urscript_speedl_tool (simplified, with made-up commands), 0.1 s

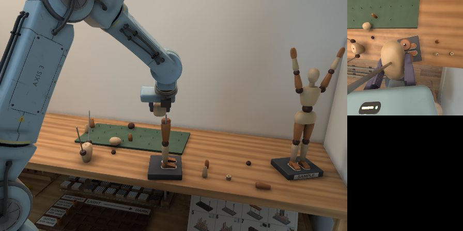R -18 301 894, 0 82 57, 100 0 0, 41. Camera 541, 1 34 94, 100 -2 0

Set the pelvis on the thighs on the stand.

speedl(in_tool([-0.006, 0.000, 0.019, 0.00, 0.00, 0.00]), a=5)
rq_move(130)
